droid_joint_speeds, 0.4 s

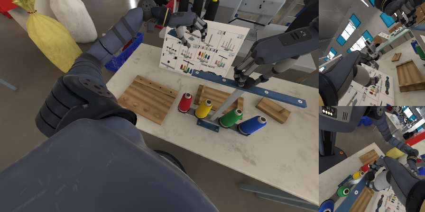R joints 90 18 -64 87 119 -93 -52, 438 20 310, 2 1 -100, -62 79 0, 26, tips 14 24 125, 24 65 126, 6 65 125, -10 40 66, -22 39 59. L joints 31 62 -11 103 114 -54 -41, 546 270 278, 36 -49 -79, -45 65 -61, 44, tips 15 -17 125, 24 -77 125, 6 -76 125, -10 -40 66, -22 -39 60. Torso joints 604. Base. Head 44 60. Camera 98 47 558, 36 35 -87, 70 -72 0

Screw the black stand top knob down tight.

[0.20, 0.46, -0.25, 0.84, -0.81, 0.85, 2.16, 0.91, 0.003, 0.022, -0.005, -0.001, -0.009, -0.002, 0.000, -0.008, -0.002, 0.000, 0.000, -0.010, 0.001, 0.002, -0.006, -0.01, 0.00, 0.01, -0.01, 0.01, 0.00, -0.01, 0.54, 0.000, 0.000, 0.000, 0.000, 0.000, 0.000, 0.000, 0.000, 0.000, 0.000, 0.000, 0.000, 0.000, 0.000, 0.000, 0.003, 0.000, 0.000, 0.000, 0.00, 0.00]
